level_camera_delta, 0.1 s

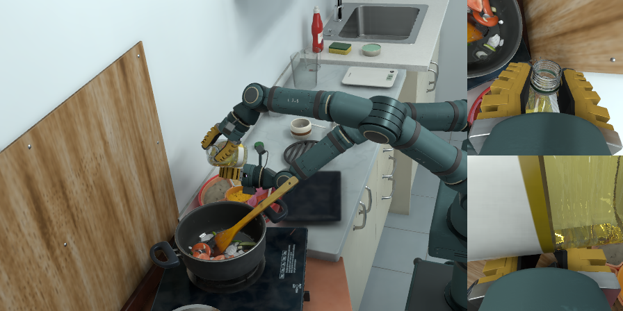R -150 1025 1481, -96 -9 28, 17 59 79, 0. L -156 868 1361, -71 70 -13, -63 -54 55, 29. Camera 1212, -6 55 84, 99 12 0

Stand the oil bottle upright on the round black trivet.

R503499505483503504501 L505485529484502505491
